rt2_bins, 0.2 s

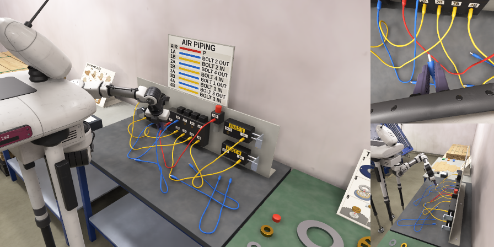R 706 12 1057, 38 16 -91, 36 -93 -1, 12. Base. Camera -150 -853 1705, 69 57 -46, 65 -76 4

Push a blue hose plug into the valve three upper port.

0 165 120 138 127 129 98 255 128 128 128
